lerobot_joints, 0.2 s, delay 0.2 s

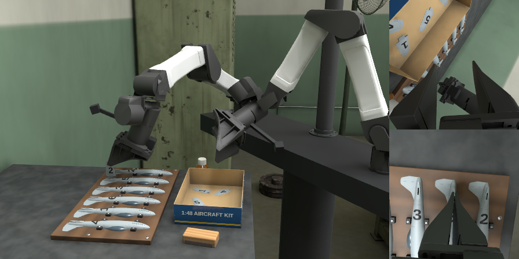R joints 27 66 39 63 111 -119, 620 -125 68, 33 -23 -92, -59 -81 0, 1. L joints 57 21 131 -21 146 -25, 390 67 109, 93 9 -36, 27 52 81, 50. Camera 916 894 458, -46 -84 -28, -88 48 -1
{"right_j1.pos": 26.8, "right_j2.pos": 66.2, "right_j3.pos": 39.4, "right_j4.pos": 62.9, "right_j5.pos": 110.9, "right_j6.pos": -119.3, "right_grip.pos": 1, "left_j1.pos": 57.2, "left_j2.pos": 20.8, "left_j3.pos": 131.0, "left_j4.pos": -21.4, "left_j5.pos": 145.8, "left_j6.pos": -25.4, "left_grip.pos": 67}

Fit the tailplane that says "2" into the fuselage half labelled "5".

{"right_j1.pos": 26.8, "right_j2.pos": 66.3, "right_j3.pos": 38.5, "right_j4.pos": 63.4, "right_j5.pos": 110.9, "right_j6.pos": -119.3, "right_grip.pos": 0, "left_j1.pos": 57.2, "left_j2.pos": 20.8, "left_j3.pos": 131.0, "left_j4.pos": -21.4, "left_j5.pos": 145.8, "left_j6.pos": -25.4, "left_grip.pos": 67}
